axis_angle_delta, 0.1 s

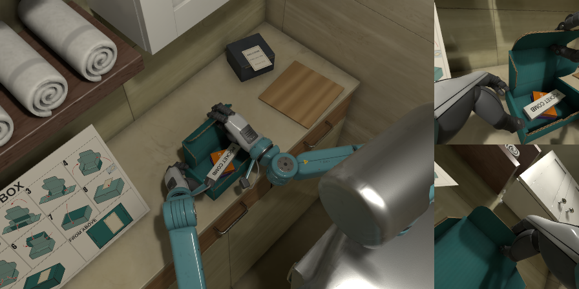R 556 -99 1033, 91 -3 -41, 41 1 91, 2, tips 16 44 122, 22 60 127, 4 60 127. L 513 28 929, 1 -63 -78, -100 -4 3, 70, tips 18 -4 124, 24 -89 125, 4 -90 125. Base. Camera 30 366 2010, 40 -35 -84, -71 -71 -4

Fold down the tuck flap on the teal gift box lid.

right position: 0.1 -0.2 1.3; rotation: -0.06 1.00 0.00 9.6; gripper: 0.5; thumb: 0.0 -0.2 0.0; index: 0.0 0.1 0.0; middle: 0.0 0.3 0.0
left position: -0.2 -0.1 -1.4; rotation: 0.61 0.79 0.03 1.7; gripper: 7.0; thumb: -0.3 -0.1 0.0; index: -0.3 -0.1 0.0; middle: 0.0 0.0 0.0
base: 0.0 0.0 0.0
